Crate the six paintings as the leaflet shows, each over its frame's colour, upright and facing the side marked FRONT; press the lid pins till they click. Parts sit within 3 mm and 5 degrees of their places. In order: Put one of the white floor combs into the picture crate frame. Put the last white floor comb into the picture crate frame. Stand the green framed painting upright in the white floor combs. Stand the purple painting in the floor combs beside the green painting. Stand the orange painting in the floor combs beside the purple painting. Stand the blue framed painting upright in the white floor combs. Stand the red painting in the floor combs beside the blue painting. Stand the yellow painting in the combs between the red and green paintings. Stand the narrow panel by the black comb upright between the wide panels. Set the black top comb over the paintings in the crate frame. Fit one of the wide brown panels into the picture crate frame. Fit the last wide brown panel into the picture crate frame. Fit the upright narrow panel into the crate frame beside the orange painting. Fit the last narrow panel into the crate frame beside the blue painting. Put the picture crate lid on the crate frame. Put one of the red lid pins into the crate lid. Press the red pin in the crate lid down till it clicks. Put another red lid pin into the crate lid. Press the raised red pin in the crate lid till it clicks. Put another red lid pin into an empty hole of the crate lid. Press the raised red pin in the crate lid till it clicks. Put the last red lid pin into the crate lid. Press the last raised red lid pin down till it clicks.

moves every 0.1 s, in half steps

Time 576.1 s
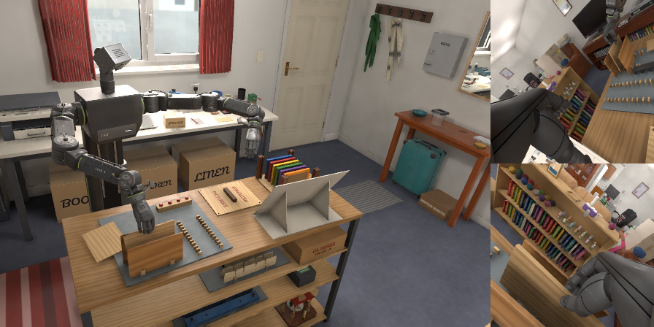C529 R434725515506600504560499420003t513530605i517545605m503547605r489544602l477543592e345670556 L525690622498598479509521597081t513510603i518411604m503410605r489410602l476412586e472660699

R497502502500498500500
R495504503
R495508503
R496508501
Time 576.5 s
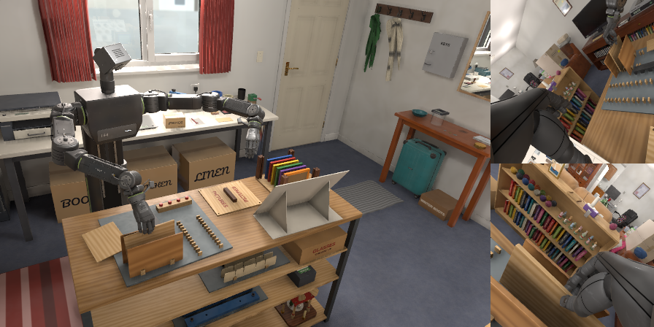C529 R434726515506600504561499421003t513530605i517545605m503547605r489544602l477543592e345671556 L525690622498598479509521597081t513510603i518411604m503410605r489410602l476412586e472660699

R496508501
hold
hold
hold
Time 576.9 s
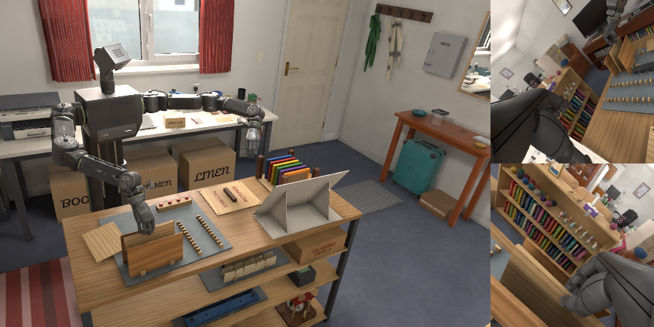C529 R434726515506600504561499421003t513530605i517545605m503547605r489544602l477543592e345671556 L525690622498598479509521597081t513510603i518411604m503410605r489410602l476412586e472660699

hold
R497500502499502498500
R498502501
R499504503498502501500
